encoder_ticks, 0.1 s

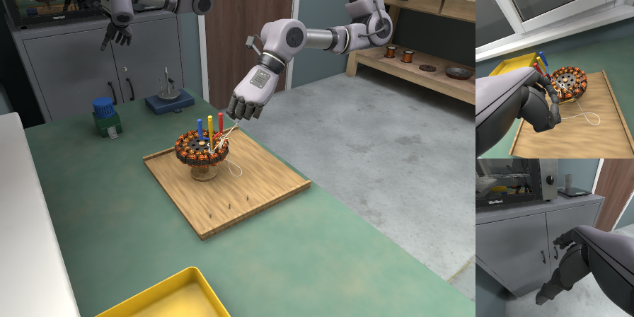R joints 14 15 91 144 102 -51, 499 -439 143, 44 -37 -82, -64 -77 0, 96, tips 15 -12 123, 26 105 124, 5 106 125, -16 106 122, -40 102 103. L joints -17 24 119 10 -61 45, 415 357 146, 12 -24 -96, -90 -43 -1, 0, tips 15 -38 109, 21 -50 110, 5 -44 65, -12 -42 58, -28 -40 52. Torso joints 518. Base. Camera 825 972 556, -45 -68 -58, -83 55 0
2212,2219,3085,3691,3209,1472,96,15,-12,123,26,105,124,5,106,125,-16,106,122,-40,102,103,1850,2323,3405,2167,1352,2557,0,15,-38,109,21,-50,110,5,-44,65,-12,-42,58,-28,-40,52,518,0,0,2048

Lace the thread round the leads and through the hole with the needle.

2211,2219,3085,3692,3209,1472,96,15,-12,123,26,105,124,5,106,125,-16,106,122,-40,102,103,1875,2184,3416,2002,1337,2363,0,16,-41,107,21,-46,107,5,-44,66,-12,-42,58,-27,-39,53,518,0,0,2048
